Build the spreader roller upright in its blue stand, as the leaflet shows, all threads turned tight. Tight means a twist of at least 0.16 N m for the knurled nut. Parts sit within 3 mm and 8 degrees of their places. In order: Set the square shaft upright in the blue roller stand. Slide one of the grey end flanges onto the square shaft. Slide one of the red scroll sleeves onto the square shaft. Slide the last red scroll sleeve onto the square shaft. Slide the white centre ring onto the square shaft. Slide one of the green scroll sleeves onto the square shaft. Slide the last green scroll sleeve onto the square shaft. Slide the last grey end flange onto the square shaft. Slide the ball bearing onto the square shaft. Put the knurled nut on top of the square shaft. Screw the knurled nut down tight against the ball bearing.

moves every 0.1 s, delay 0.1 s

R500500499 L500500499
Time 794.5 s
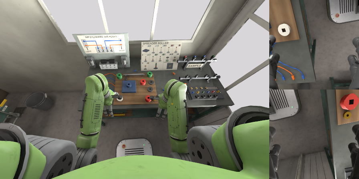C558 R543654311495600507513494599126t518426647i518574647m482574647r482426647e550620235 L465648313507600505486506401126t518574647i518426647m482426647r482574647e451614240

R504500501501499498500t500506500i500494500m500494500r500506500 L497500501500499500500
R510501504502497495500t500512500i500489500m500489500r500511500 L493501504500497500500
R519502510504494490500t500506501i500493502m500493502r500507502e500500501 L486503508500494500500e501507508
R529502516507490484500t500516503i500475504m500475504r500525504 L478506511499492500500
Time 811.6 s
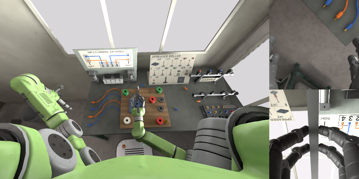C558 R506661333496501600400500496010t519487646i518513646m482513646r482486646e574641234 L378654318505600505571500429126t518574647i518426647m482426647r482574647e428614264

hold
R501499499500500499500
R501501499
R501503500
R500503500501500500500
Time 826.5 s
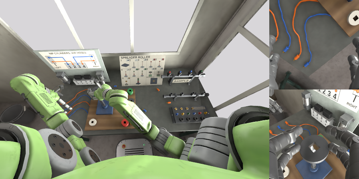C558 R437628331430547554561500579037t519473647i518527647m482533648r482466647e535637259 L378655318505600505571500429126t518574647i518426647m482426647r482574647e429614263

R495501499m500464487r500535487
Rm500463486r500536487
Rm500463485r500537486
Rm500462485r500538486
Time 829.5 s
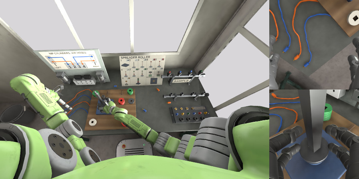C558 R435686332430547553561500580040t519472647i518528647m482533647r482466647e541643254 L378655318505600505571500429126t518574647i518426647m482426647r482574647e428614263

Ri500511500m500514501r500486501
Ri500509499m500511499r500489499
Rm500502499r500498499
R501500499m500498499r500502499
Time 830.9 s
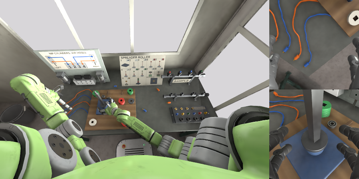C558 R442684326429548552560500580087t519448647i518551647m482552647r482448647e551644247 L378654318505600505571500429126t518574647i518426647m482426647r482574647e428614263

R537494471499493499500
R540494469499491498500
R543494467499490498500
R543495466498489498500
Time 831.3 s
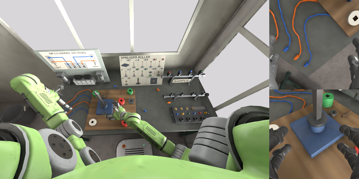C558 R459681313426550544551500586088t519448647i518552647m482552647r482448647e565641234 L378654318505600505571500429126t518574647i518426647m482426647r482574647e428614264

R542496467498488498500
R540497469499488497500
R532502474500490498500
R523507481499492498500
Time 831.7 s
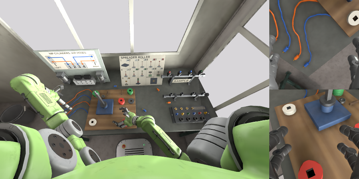C558 R476680300422554530535500593088t519448647i518552647m482552647r482448647e571635218 L378654318505600505571500429126t518574647i518426647m482426647r482574647e428614264

R513509489499494499500
R506509495500496499500
R502506499
hold
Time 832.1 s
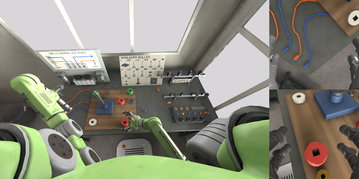C558 R481684295420556524528500596088t519448647i518552647m482552647r482448647e569635215 L378654318505600505571500429126t518574647i518426647m482426647r482574647e428614264

R501500499
R501500499
R501501499t500506500i500498500m500498500r500502500
R501506500t500512500i500492500m500492500r500508500
R500511502t500514500i500488500m500488500r500511500
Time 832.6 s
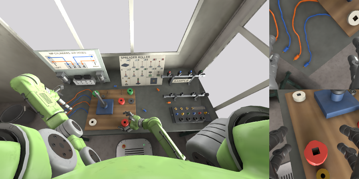C558 R481685295420556523528500596084t519451647i518551647m482551647r482448647e569635215 L378654318505600505571500429126t518574647i518426647m482426647r482574647e428614264

R500516502t500508500i500488500m500488500r500512500
R501518501i500488500m500488500r500512500
R501515500t500502500i500488500m500488500r500512500
R501509500500500500500t500507500i500495500m500494500r500510500
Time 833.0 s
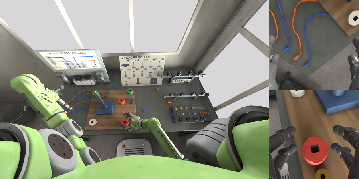C558 R481692296420556523528500596060t519461647i518537647m482537647r482462647e567637217 L378654318505600505571500429126t518574647i518426647m482426647r482574647e428614264

R501504499t500506500i500495500m500495500r500505500
Rt500505500i500496500m500500499r500500499
Rt500501500i500499500m500498500r500502500
Rt500507499i500491498m500489498r500512498
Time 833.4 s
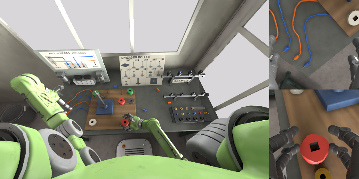C558 R481693296420556523528500596047t519468647i518530647m482535647r482466647e567637217 L378654318505600505571500429126t518574647i518426647m482426647r482574647e428614264

Rt500515496i500479494m500476494r500525494
Rt500523492i500468487m500464487r500536487
Rt500497501i500506502m500495500r500504500
R500496500i500517505m500495500r500504500
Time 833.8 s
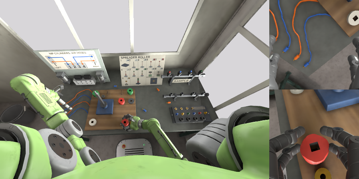C558 R481693296420556523528500596014t519482643i518512642m482533646r482468647e567637217 L378654318505600505571500429126t518574647i518426647m482426647r482574647e428614264

R499490500m500494500
R496479503m500492499r500506499
R492469507m500491499r500507499
R486462510500499500500m500490499r500508499
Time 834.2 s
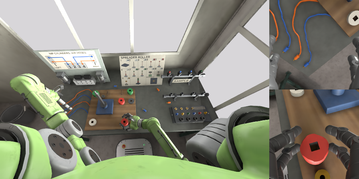C558 R479687297421556523528500596041t519471647i518528646m482534647r482467647e568636218 L378654318505600505571500429126t518574647i518426647m482426647r482574647e428614264

R481456514m500490499r500509499e494507519
R478453517m500489498r500510498e490509525
R477453518m500489498r500511498e486507529
R476452517500499501500m500488498r500512498e482506532
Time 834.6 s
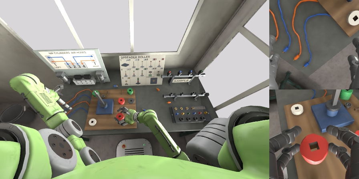C558 R471668304420556523527500596041t519471647i518529646m482533647r482466647e564639228 L378654318505600505571500429126t518574647i518426647m482426647r482574647e428614264

R477453517m500487497r500513497
R477453517500499500500m500486497r500514497
R477453517
R477453516m500485497r500515497
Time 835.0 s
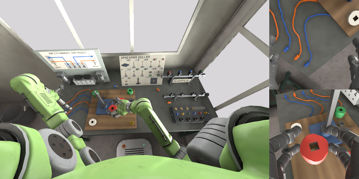C558 R460648312420556522526500597041t519471647i518529646m482533647r482467647e553640243 L378654318505600505571500429126t518574647i518426647m482426647r482574647e428614264

R478453517500499500500r500516496
R478454517m500484496
R477457517m500483496r500517496
R476466518m500482496r500518496
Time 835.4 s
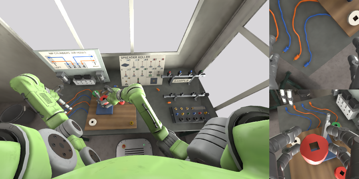C558 R450628319420556521525500597041t519471647i518529646m482533647r482467647e539635260 L378654318505600505571500429126t518574647i518426647m482426647r482574647e428614263

R475477519m500482495
R476490518500499501500m500481495r500519495
R478500516m500480495r500520495
R484504512m500480495
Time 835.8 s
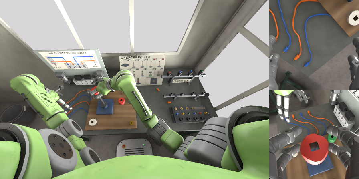C558 R439620328420556520524501597041t519471647i518529646m482533647r482467647e530630270 L378654318505600505571500429126t518574647i518426647m482426647r482574647e429614263

R491503508m500479494r500521495
R496501503r500522495
R500500499501500500500m500478494r500522494
Rr500523494
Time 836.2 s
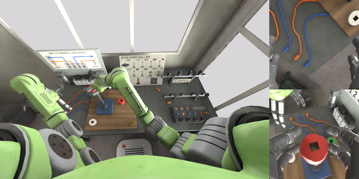C558 R434621331420556520524501597041t519471647i518529646m482532647r482467647e528630271 L378654318505600505571500429126t518574647i518426647m482426647r482574647e429614263

Rm500477494r500524494
Rm500476493
R501501500r500525493
R502504500m500475493r500526493
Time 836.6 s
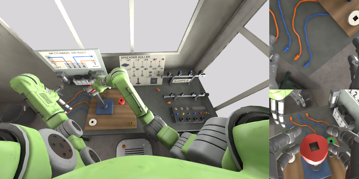C558 R434622331420556520524500597041t519471647i518529646m482532647r482467647e528630271 L378654318505600505571500429126t518574647i518426647m482426647r482574647e428614263

R502509500500501500500
R502514499m500474492r500527492
R502516498r500528492
R502517498m500473492
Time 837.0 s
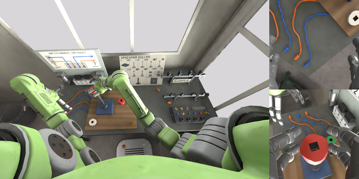C558 R434627331420556521525500597041t519471647i518529646m482532647r482467647e529631270 L378654318505600505571500429126t518574647i518426647m482426647r482574647e429614263

R501522499m500473491r500529491
R501530499m500472491
R501536499r500530491
R502539499m500471491
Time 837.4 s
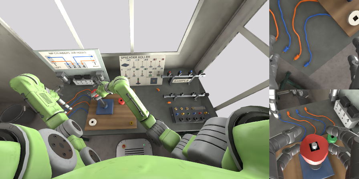C558 R434640331420556521525500597041t519471647i518529646m482532647r482467647e533635266 L378654318505600505571500429126t518574647i518426647m482426647r482574647e428614263

R502541499r500531490
R501542499m500470490r500532490
R501542499
R502542499m500469489r500533489
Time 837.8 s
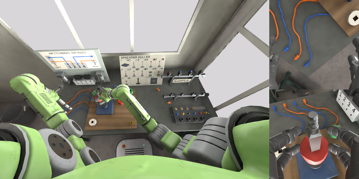C558 R434659331420556521525500597041t519471647i518529646m482532647r482468647e536639263 L378654318505600505571500429126t518574647i518426647m482426647r482574647e428614263

R502540499
R501535499m500468489r500534489
R501526499r500534488
R501515498m500467489r500535488
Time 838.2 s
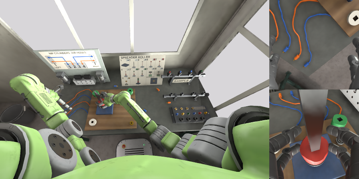C558 R434675331420556521525500597041t519471647i518529646m482532647r482468647e537641261 L378654318505600505571500429126t518574647i518426647m482426647r482574647e428614263

R501506499m500466488
Rr500536487
hold
Rm500465487r500537487
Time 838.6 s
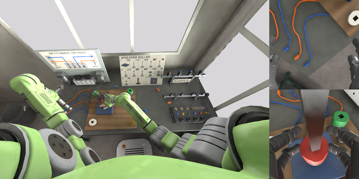C558 R434676332420556521525500597041t519471647i518529646m482532647r482468647e537641262 L378654318505600505571500429126t518574647i518426647m482426647r482574647e428614264

Rt500496500i500502500m500469490r500533489
Rt500484500i500512501m500513501r500487501
Rm500514501r500486501
Ri500512500m500514501r500486501
R501499499t500497500i500507499m500512499r500489499
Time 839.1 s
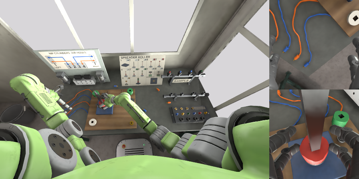C558 R434676331420556521525500597065t519457647i518539647m482541648r482458648e537641262 L378654318505600505571500429126t518574647i518426647m482426647r482574647e428614263

Rm500503499r500497499
Rm500499499r500501499
Rm500497499r500503499
Rm500497500
hold
